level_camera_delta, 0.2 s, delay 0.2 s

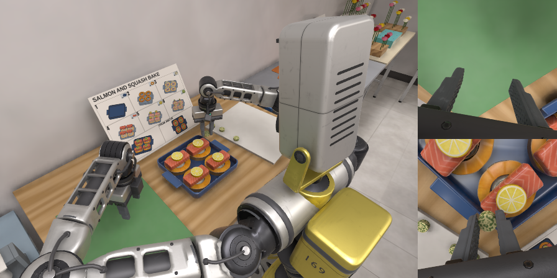R 9 653 796, 1 100 0, -97 1 -25, 23. L -211 633 429, 0 100 0, 18 0 98, 62. Base. Camera 755, 2 65 76, 100 -3 0

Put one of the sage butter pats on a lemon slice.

R428502438500500500496 L500500500 B500500500
